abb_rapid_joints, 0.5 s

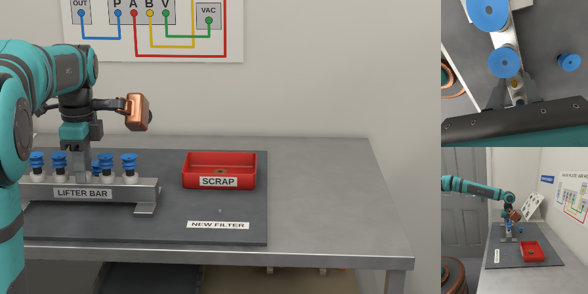R joints -26 4 99 0 77 96, 626 280 77, 0 0 -100, 93 35 0, 31. Camera -323 -476 616, 84 39 -38, 42 -91 -1
MoveAbsJ [-26.4,3.6,99.2,-0.1,76.8,95.6], vmax, fine, tool0;
g_MoveTo 31.1;

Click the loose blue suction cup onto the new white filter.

MoveAbsJ [-26.3,3.5,98.7,-0.2,77.4,95.6], vmax, fine, tool0;
g_MoveTo 55.1;
